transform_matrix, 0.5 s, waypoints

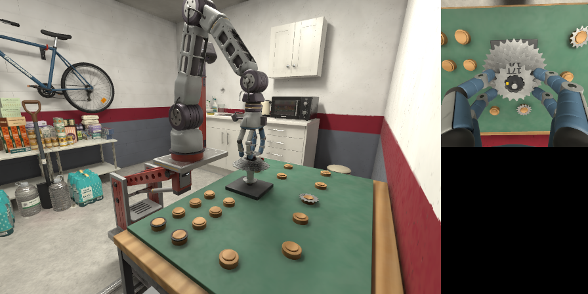R 653 -14 162, 1 0 -100, 0 100 0, 61, tips 19 -39 147, 18 39 147, -18 39 147, -18 -39 147. Camera 994 -657 359, -59 77 -24, 80 61 1
matrix: -1.000 0.001 0.009 0.653 0.001 1.000 -0.002 -0.014 -0.009 -0.002 -1.000 0.162; gripper: 0.061; thumb: 0.019 -0.039 0.147; index: 0.018 0.039 0.147; middle: -0.018 0.039 0.147; ring: -0.018 -0.039 0.147

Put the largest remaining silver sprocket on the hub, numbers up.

matrix: -1.000 0.001 0.009 0.653 0.001 1.000 -0.002 -0.014 -0.009 -0.002 -1.000 0.148; gripper: 0.059; thumb: 0.019 -0.038 0.147; index: 0.018 0.037 0.147; middle: -0.018 0.037 0.147; ring: -0.018 -0.037 0.147
